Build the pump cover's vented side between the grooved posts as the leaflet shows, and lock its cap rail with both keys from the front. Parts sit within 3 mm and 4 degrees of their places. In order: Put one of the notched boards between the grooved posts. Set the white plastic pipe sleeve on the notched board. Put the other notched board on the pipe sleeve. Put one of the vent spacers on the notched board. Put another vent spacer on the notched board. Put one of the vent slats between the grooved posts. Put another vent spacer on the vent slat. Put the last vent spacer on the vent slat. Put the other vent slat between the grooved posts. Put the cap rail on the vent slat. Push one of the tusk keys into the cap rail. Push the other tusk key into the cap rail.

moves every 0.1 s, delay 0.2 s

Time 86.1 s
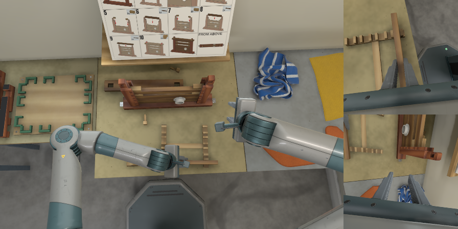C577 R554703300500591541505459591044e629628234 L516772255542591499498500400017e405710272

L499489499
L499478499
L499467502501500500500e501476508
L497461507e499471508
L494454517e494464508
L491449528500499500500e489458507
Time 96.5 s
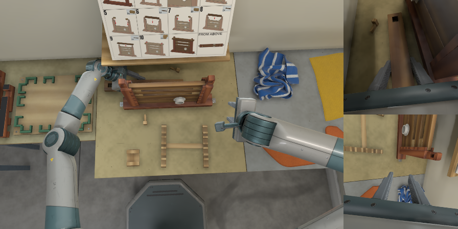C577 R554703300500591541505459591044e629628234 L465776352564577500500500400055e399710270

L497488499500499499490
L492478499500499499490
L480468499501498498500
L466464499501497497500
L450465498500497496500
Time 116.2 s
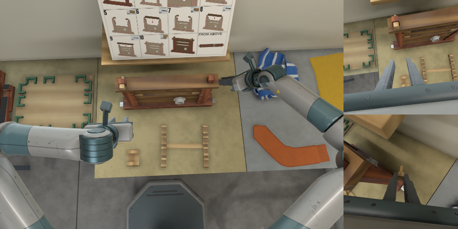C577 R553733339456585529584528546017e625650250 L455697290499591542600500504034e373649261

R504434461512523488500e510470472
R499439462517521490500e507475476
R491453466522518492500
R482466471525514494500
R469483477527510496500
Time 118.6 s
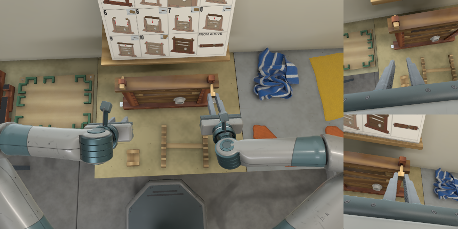C577 R538703315497557582600500504017e620636250 L455697290499591542600500504034e373650261

R499500510
R499500511
R499500513e497500503
R499500514e497499503
R499500515
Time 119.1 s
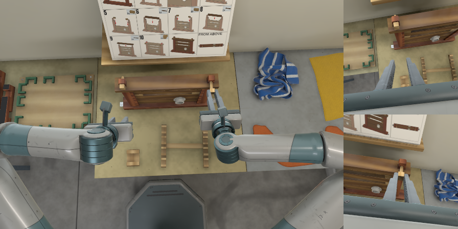C577 R538704319497557582600500504017e619637251 L455697290499591542600500504034e373650261

R499500514
R500500511
R499500509
hold
R500500503499500500517
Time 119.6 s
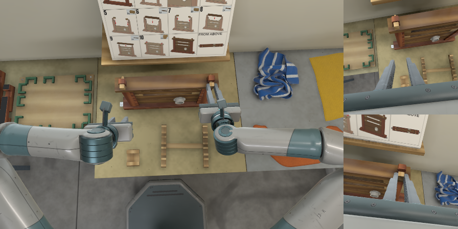C577 R538704324497557582600500503017e618637252 L455697290499591542600500504034e373650261

hold
hold
hold
hold
hold
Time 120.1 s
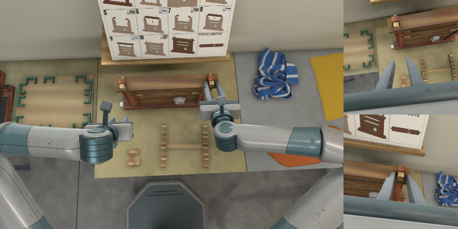C577 R538704326497558582600500504034e618637252 L455697290499591542600500504034e373650261

hold
hold
R500495489
R500490479e503492494
R501487471497501500500e501487491
R502488470491503499500e499480490
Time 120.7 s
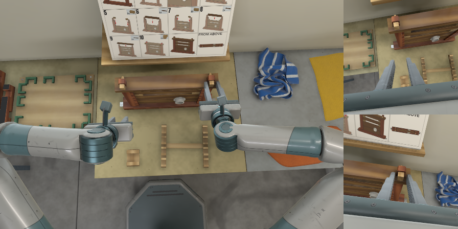C577 R538704326497558581600500504034e618637252 L455697290499591542600500504034e373649261

R506495472481505499500e495475489
R511501475471507499500
R518505474467506499500
R523505472468503500500
R527504469475498500500
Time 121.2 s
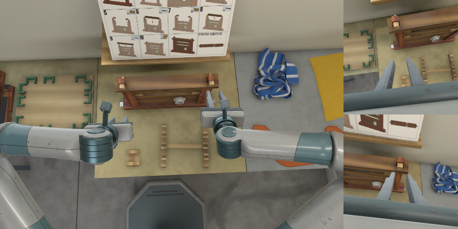C577 R540701315501570571600500499034e618629247 L455697290499591542600500504034e373650261

R529503469483495500500
R528502472491495499500e526509476
R524502477497497498500e521507479
R516500485
hold
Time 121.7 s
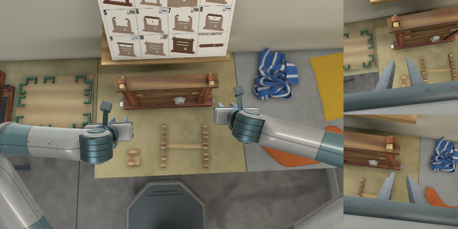C577 R550703304501590545600499500034e626629238 L455697290499591542600500503034e373650261

R502499497
hold
hold
hold
hold
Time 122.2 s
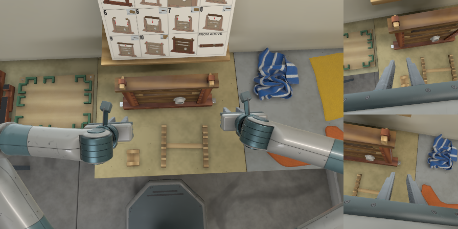C577 R554704300502590544600497502034e629630235 L455697290499591542600500504034e373650261

hold
hold
hold
hold
hold
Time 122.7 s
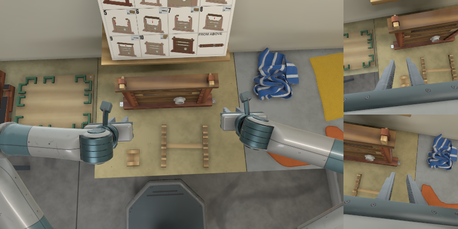C577 R555704300502590544600497501034e629630235 L455697290499591542600500504034e373650261

hold
hold
hold
hold
hold
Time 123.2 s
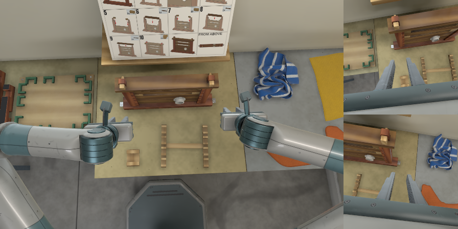C577 R555704300502590544600497501034e629630235 L455697290499591542600500504034e373650261

done
